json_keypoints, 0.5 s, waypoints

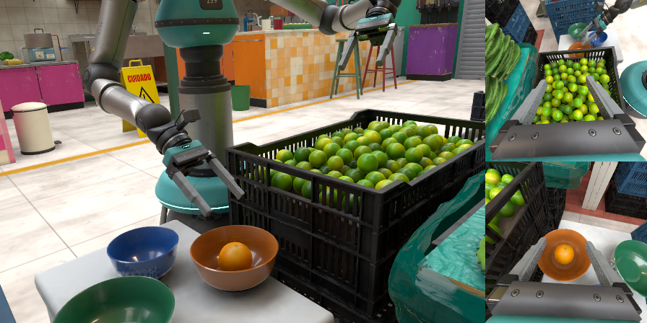R 445 -192 495, 76 25 -60, 31 -95 0, 80. L 410 206 719, 30 -71 -64, -95 -30 -11, 80. Camera 1023 -485 783, -82 48 -31, 52 85 -5
{"right": {"points": [353.4, -221.6, 566.6, 429.2, -144.2, 494.9, 460.2, -239.3, 494.7]}, "left": {"points": [374.1, 291.5, 795.7, 362.8, 191.2, 713.7, 457.6, 221.0, 725.2]}}

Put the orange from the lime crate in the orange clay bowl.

{"right": {"points": [353.2, -221.8, 568.3, 429.2, -144.2, 496.9, 460.3, -239.3, 496.7]}, "left": {"points": [374.1, 291.6, 796.0, 362.8, 191.4, 713.9, 457.5, 221.2, 725.4]}}
